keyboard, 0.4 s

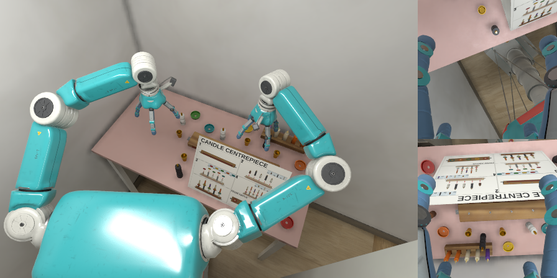R 174 726 495, -8 99 -13, -29 11 95, 126, tips 0 -73 123, 72 0 123, 0 72 123, -72 0 123. L -185 692 547, 0 100 0, 100 0 -5, 126, tips 0 73 123, 73 0 123, 0 -73 123, -73 0 123. Base. Camera 1177, 0 84 54, 100 0 0

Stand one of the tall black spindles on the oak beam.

R> r9 w21 k2 e15 j1
